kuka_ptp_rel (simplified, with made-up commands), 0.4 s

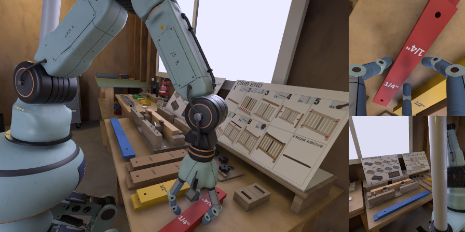R joints 47 32 107 15 34 -165, 299 -359 9, 0 0 -100, -27 96 0, 64, tips 0 -40 147, 34 20 147, -34 20 147. Torso joints 158. Base. Camera 88 -610 340, 45 85 -28, 89 -45 8

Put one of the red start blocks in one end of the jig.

PTP_REL {A1 0.02, A2 0.04, A3 -0.06, A4 -0.01, A5 0.03, A6 -0.01}
GRIP(32.9)
SET_thumb({thumb_x 0.0, thumb_y 10.9, thumb_z 0.1})
SET_index({index_x -9.5, index_y -6.0, index_z 0.1})
SET_middle({middle_x 9.5, middle_y -6.1, middle_z 0.1})
